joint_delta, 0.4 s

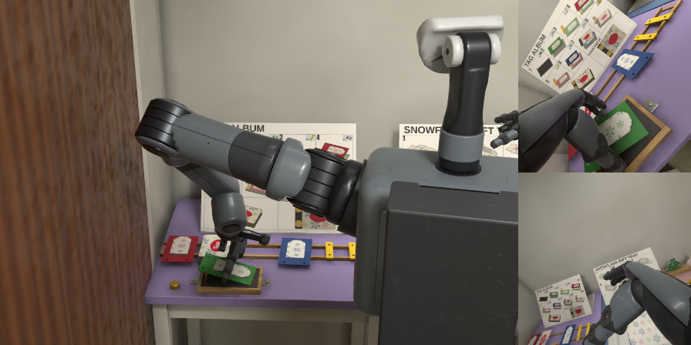R joints 18 45 8 127 -111 69 -112, 490 -93 1213, 12 86 -50, 99 -15 -1, 96, tips 17 -13 122, 29 106 123, 6 107 125, -18 107 121. L joints 62 104 -103 108 -146 23 -116, 434 485 848, 0 22 -98, -100 -5 -1, 93, tips 17 8 123, 29 -101 125, 6 -101 125, -13 -41 67. Torso joints 700. Base. Camera -1015 39 1787, 88 23 -42, 25 -97 -1

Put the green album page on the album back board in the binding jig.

L482483507493455504545499t500500500i500500500m500500500r500500500 B500500500
